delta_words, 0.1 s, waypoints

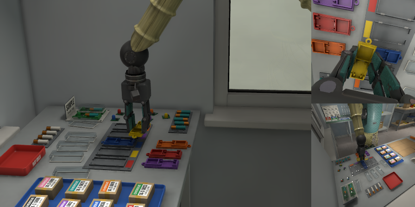R -77 581 1366, 0 100 0, -96 0 28, 35. Base. Camera 655, -1 35 94, 100 4 0

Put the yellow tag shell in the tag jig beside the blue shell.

R left 35 near 20 cw 34 close 14 B500500500
